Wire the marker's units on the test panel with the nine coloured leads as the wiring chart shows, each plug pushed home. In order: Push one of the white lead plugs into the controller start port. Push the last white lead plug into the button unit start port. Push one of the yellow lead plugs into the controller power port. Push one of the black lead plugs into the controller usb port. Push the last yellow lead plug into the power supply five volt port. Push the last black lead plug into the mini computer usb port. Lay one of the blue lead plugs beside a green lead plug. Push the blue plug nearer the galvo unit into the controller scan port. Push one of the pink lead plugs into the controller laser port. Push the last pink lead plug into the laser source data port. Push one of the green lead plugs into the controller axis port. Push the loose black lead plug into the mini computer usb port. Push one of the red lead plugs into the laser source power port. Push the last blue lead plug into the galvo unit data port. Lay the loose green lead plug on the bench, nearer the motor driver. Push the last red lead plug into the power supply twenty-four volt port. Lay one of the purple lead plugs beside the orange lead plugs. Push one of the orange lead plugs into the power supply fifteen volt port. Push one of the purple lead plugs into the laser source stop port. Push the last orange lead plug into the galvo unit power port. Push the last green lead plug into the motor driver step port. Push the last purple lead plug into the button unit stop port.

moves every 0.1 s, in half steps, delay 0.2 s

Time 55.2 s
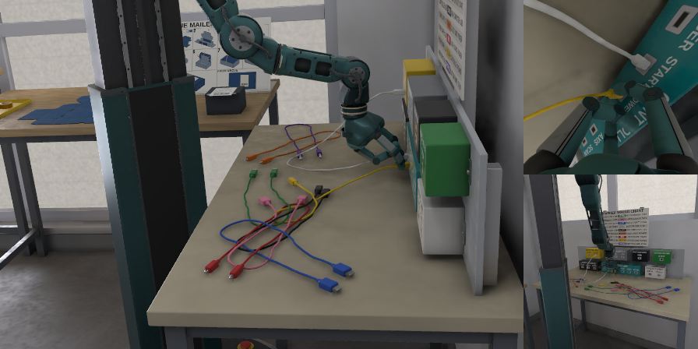C519 R569632620564576491575435490021t500529606i512507649m489507649e485550615

R517502493
R520502491t500500499
R523502492
R504504498500500500500t500500501
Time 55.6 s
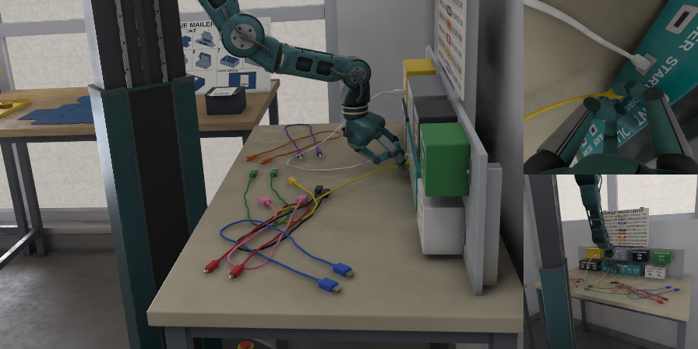C519 R569632619564577492576436490021t500529605i512507649m489506649e487550615

R503502497
hold
hold
hold
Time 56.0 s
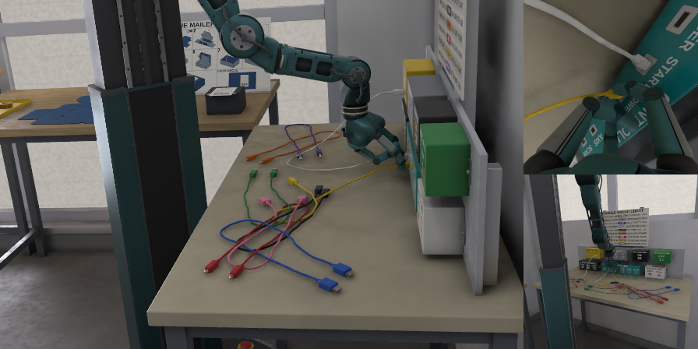C519 R569632619564577492576436490021t500529606i512507649m489506649e486550614

hold
R507502495500502500500
R504502494
R500502496
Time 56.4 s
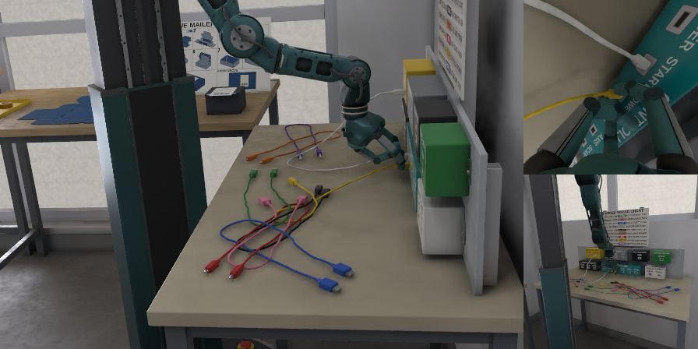C519 R569632619564577492576436490021t500529606i512507649m489506649e486550614

hold
hold
hold
R501502493
R502502490
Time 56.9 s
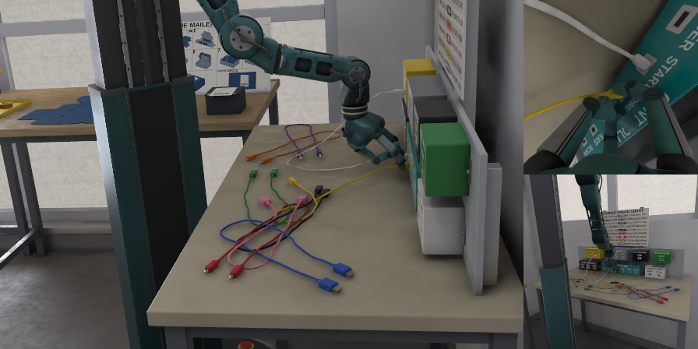C519 R569632619564576492576435490021t500529606i512507649m489506649e485551614

R506502489
R510504487
R512502488
R518502490
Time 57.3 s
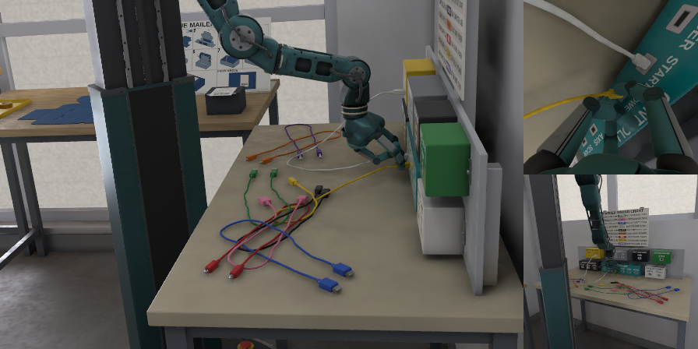C519 R569632619564577492576436490021t500529606i513507649m489506649e486550614

R521502487
R522502486
R527502486
R529502487
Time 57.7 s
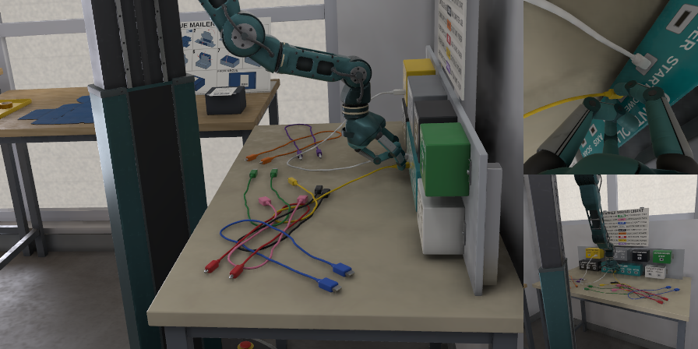C519 R569632619563577492576436490021t500529606i513507649m490506648e487549614

R504504498500500500500
hold
hold
hold
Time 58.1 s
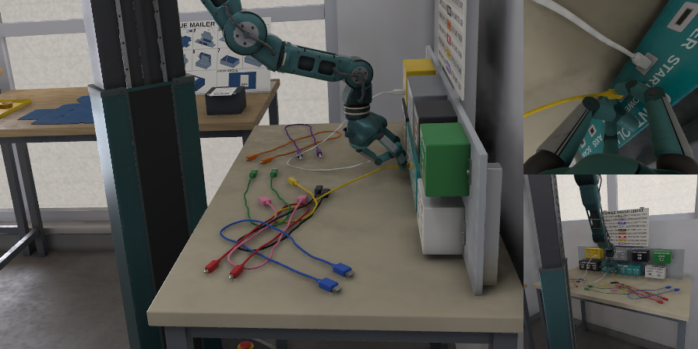C519 R570632619564577492576436490021t500529606i514508649m490506648e487549614

hold
hold
R503502497
R499502498
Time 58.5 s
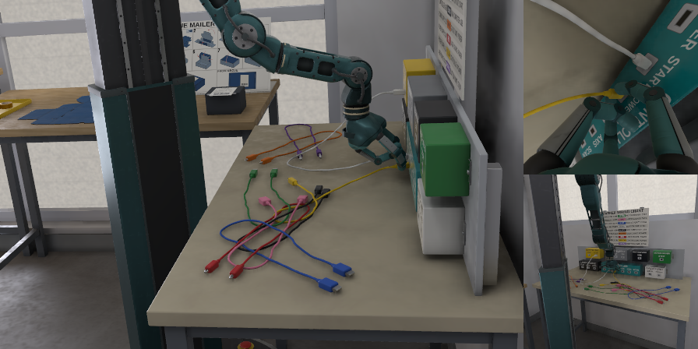C519 R570632619563577492576436490021t500529606i514508650m490506648e487550614

hold
hold
Ri498499497m500500497
R500502496i509505498m491505498
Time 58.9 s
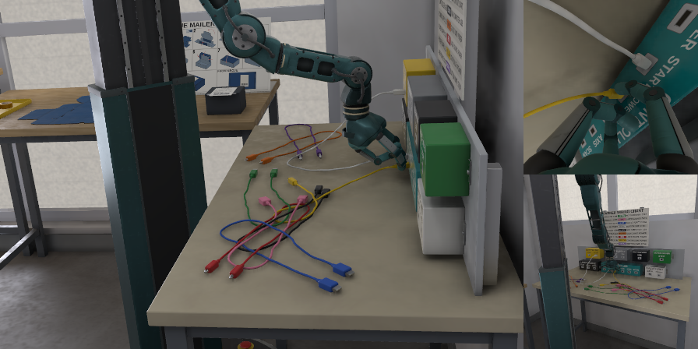C519 R569632619563577492576436490021t500529606i514508650m490506648e486550614

hold
Ri509505498m491505498
Rt500500499i507504501m490506502
Rt500500498i502501503m494503504
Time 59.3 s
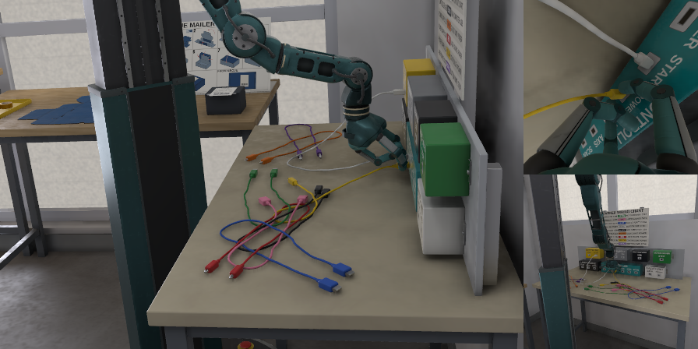C519 R570632619563577492576436490034t500529606i522513647m482510645e486550614

Rt500500499i498499504m500500504
Ri497498503m502499504
Rt500500501m501499503
Rt500500501i499499501
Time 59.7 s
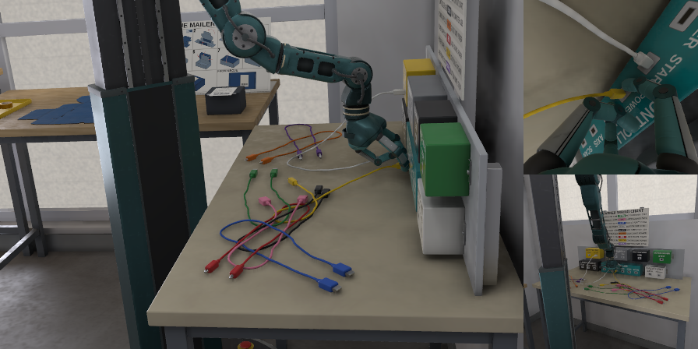C519 R569632619563577492576436490038t500529605i523513651m478513650e486550614

Rt500500502
Rt500500501
R498498501
R490488502
R477476503
R451464508500496500500
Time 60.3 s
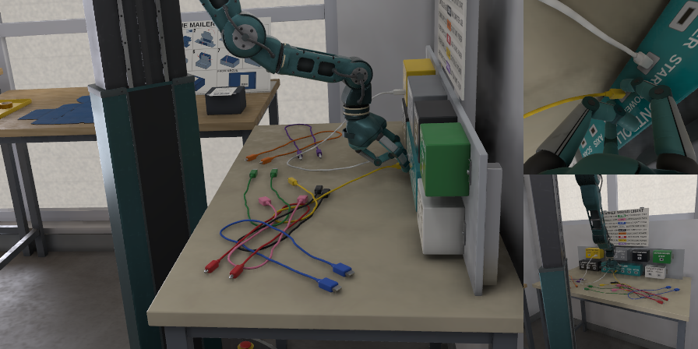C519 R569632619563577492576436490038t500529606i522513652m478513652e485551614

R428458509500488500500
R412464507500468500500
R406476505499450498500
R414490502499440498500
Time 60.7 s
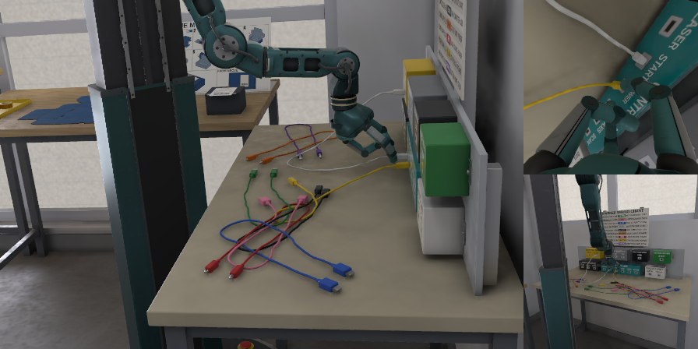C519 R558624620563577496577436495037t500529606i522513652m478513652e468557612

R425496502499436498500
R431498501500436500500
R434498502500438500500
R434500502500438500500
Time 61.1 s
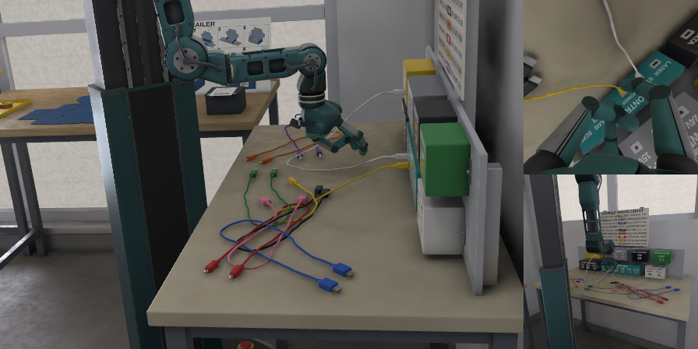C519 R540622621560577524571436528037t500529606i522513652m478513652e452560610

R434500502500438500500
R436498503500438500500
R439498504500438500500
R437500505500438500500
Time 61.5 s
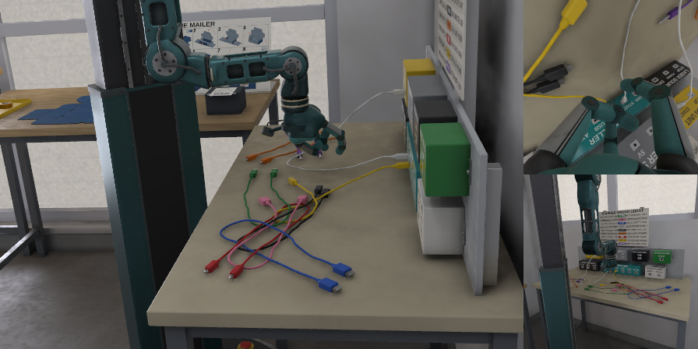C519 R526621622543576548552436556037t500529607i522513652m478513652e444560610

R440498506500440500500
R450500506500450500500
R465500504500462500500
R477500503500476500500
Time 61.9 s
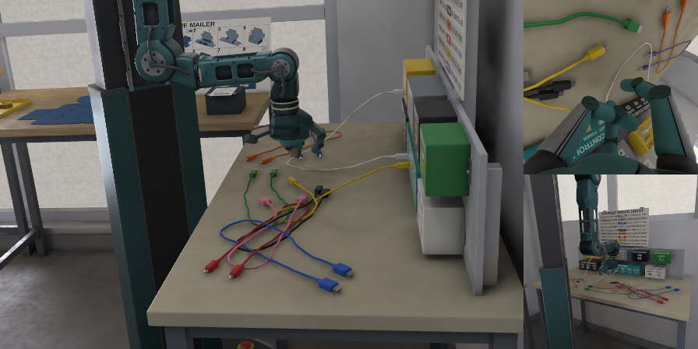C519 R512621624519576562523435573037t500529606i522513652m478513652e440559611

R488498503500488500500
hold
R498500501500498500500
hold
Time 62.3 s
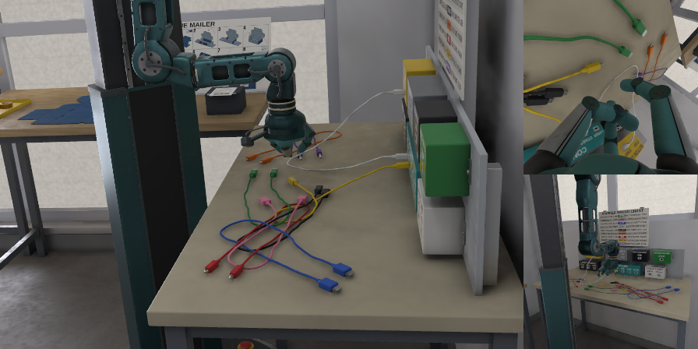C519 R508621624510576564512435575037t500529606i522513652m478513652e439559611

hold
hold
hold
R514500481498502501500
R528500460
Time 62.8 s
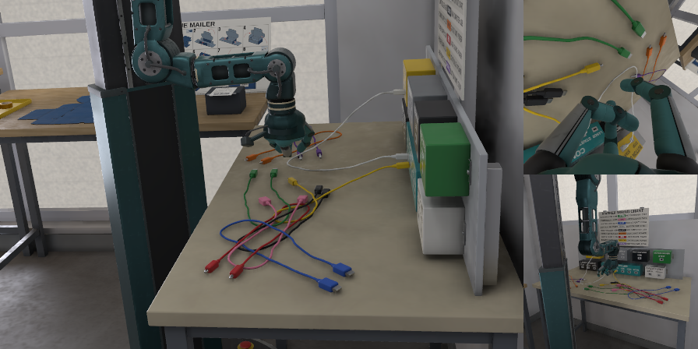C519 R508621624509576564511435575037t500529607i522513652m478513652e439559611

R544500436500504500500
R551502422500504500500
R547500428498504501500
R536500446
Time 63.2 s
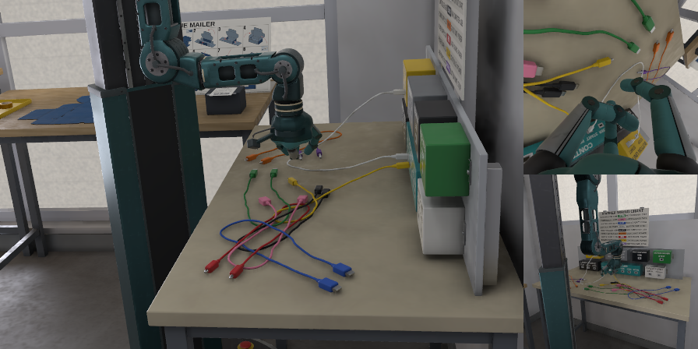C519 R514621615511576564513435575037t500529606i522513652m478513652e449560609

R521500467
R512500482499502498500
hold
hold
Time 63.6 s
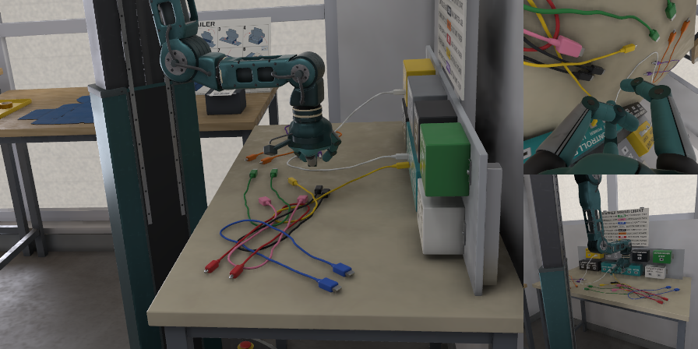C519 R521621604511577563514436575037t500529607i522513652m478513652e456559606

hold
hold
hold
hold
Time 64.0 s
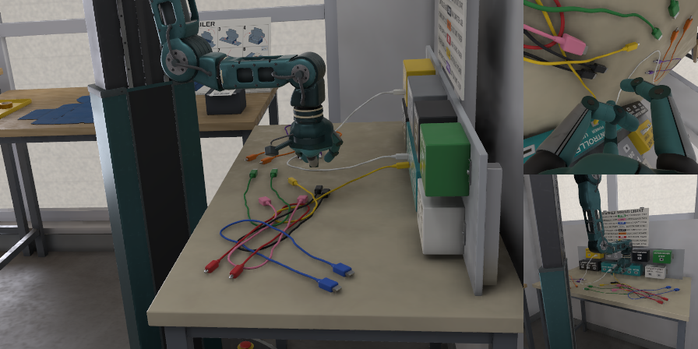C519 R522621604512577563514436575037t500529606i522513652m478513652e456559606

R500506504
R499516509
R500528515500502500500
R501534517500504500500
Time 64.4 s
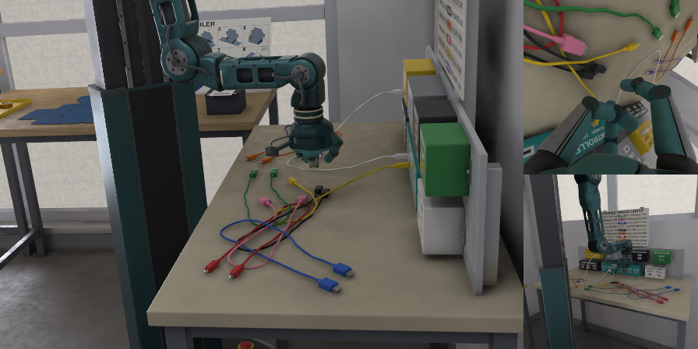C519 R522623605512577563514436575037t500529606i522513652m478513652e456559606

R499538518
R499540518500504500500
R500540515
R499540509
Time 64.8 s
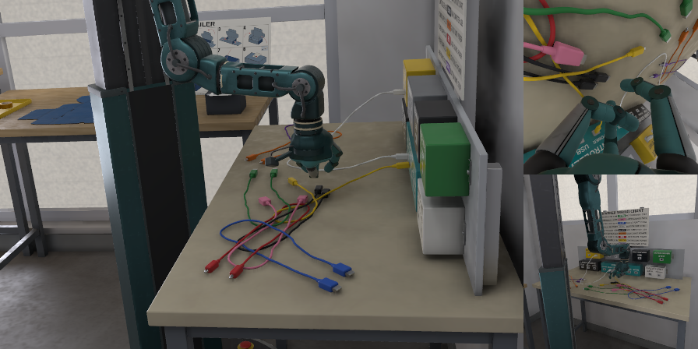C519 R522631609514577563516436575037t500529606i522513652m478513652e456559606

R500538500
R499534492
R496520484
R494508481
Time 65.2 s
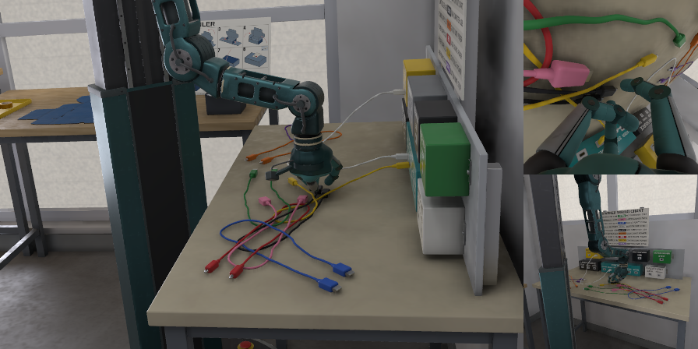C519 R522639609514577563517436575037t500529606i522513652m478513652e458559606

R496500484m501500501
R497500493m501499501
R498500496m502499501
Rm503498500
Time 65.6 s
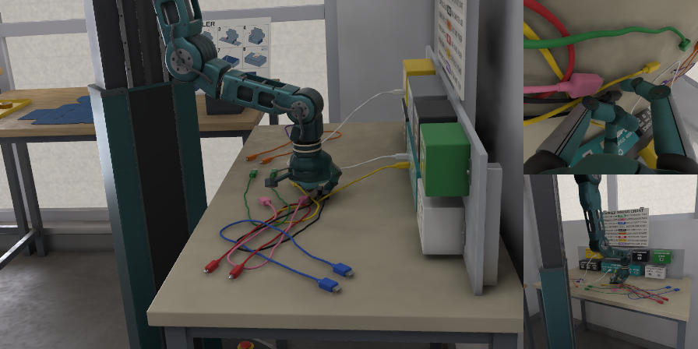C519 R521639606514577563517436575038t500529606i522513652m477513653e459559605

Rm503498499
Rm503498498
Rm503498497
Rm502499497
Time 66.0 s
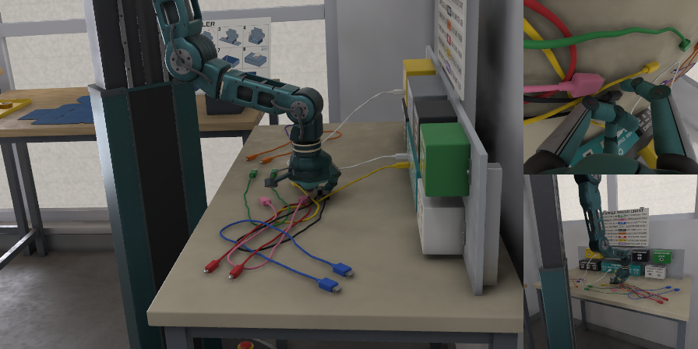C519 R521639606514577563516436575037t500530606i522513652m479512653e459559605

Rm500500498
Rm497502500
Rm495503502
Rm497502502
